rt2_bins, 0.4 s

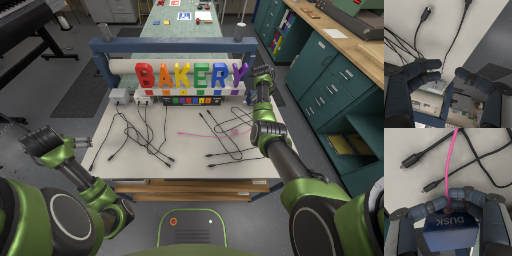R 736 -400 34, 2 7 -100, -1 100 7, 0, tips 0 -8 126, 12 9 130, -12 9 130. L 423 487 105, 49 -12 -87, -10 98 -19, 21, tips 0 20 130, 12 -18 131, -12 -18 131. Base. Head 0 55. Camera 105 0 690, 57 0 -82, 0 -100 0

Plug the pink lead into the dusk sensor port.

0 130 128 128 128 128 128 255 128 128 128 128 128 128 128 128 128 128 128 128 128 128 128 213 128 128 128 128 128 128 128 128 128 128 128 128 128 128
